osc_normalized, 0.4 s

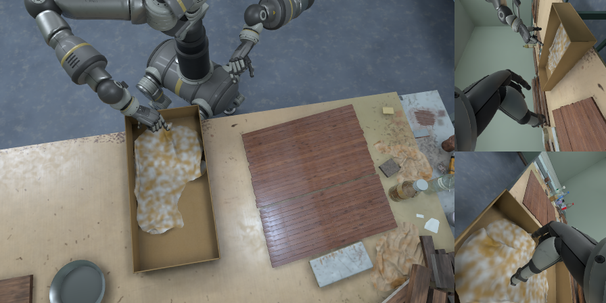R 260 -477 146, 14 -22 -96, 85 53 0, 59, tips 13 -10 103, 13 87 104, 5 36 63, -8 34 55, -18 33 50. L 424 -173 226, 66 -43 -62, 36 90 -24, 39, tips 13 -4 104, 13 -74 105, 5 -37 62, -8 -34 55, -18 -33 50. Camera 705 -681 1123, -18 27 -95, 81 58 1

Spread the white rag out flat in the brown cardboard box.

[0.053, -0.138, 0.134, -0.111, -0.071, -0.071, -0.48, 0.000, 0.000, 0.000, 0.000, 0.000, 0.000, 0.000, 0.000, 0.000, 0.000, 0.000, 0.000, 0.000, 0.000, 0.000, 0.000, 0.000, 0.000, 0.000, 0.000, 0.000, 0.03, 0.000, 0.000, 0.000, 0.000, 0.000, 0.000, 0.000, 0.000, 0.000, 0.000, 0.000, 0.000, 0.000, 0.000, 0.000]
